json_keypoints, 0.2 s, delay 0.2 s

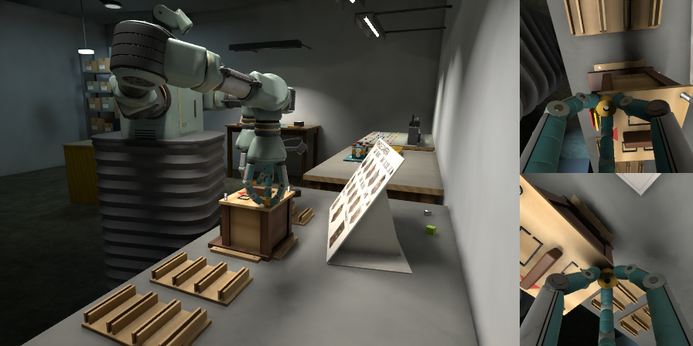R 428 -316 159, 0 0 -100, 4 -100 0, 21, tips 0 -17 147, 17 9 147, -16 10 146. L 356 -146 158, 0 0 -100, 99 17 0, 21, tips 0 18 146, 16 -10 146, -17 -8 146. Base. Camera 556 -1059 387, -19 96 -22, 98 19 1
{"right": {"points": [428.2, -316.5, 278.6, 427.4, -295.4, 158.7, 428.9, -336.7, 158.5], "thumb": [0.0, -17.4, 147.0], "index": [17.3, 8.9, 146.9], "middle": [-16.1, 10.3, 145.9]}, "left": {"points": [355.2, -146.6, 278.0, 376.1, -143.0, 158.1, 335.4, -150.0, 157.9], "thumb": [0.0, 18.5, 146.0], "index": [15.6, -10.3, 146.3], "middle": [-16.9, -8.4, 146.2]}, "base": [0.0, 0.0, 0.000]}

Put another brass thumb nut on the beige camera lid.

{"right": {"points": [427.3, -317.7, 277.8, 439.1, -310.6, 157.9, 416.3, -324.0, 157.7], "thumb": [1.0, -5.5, 141.0], "index": [0.0, -1.1, 137.4], "middle": [-5.6, 4.7, 141.0]}, "left": {"points": [355.5, -146.3, 278.5, 363.6, -156.8, 158.5, 347.9, -136.1, 158.5], "thumb": [-1.0, 10.5, 143.0], "index": [3.6, -6.2, 141.3], "middle": [2.4, -0.8, 135.7]}, "base": [0.0, -0.1, 0.000]}
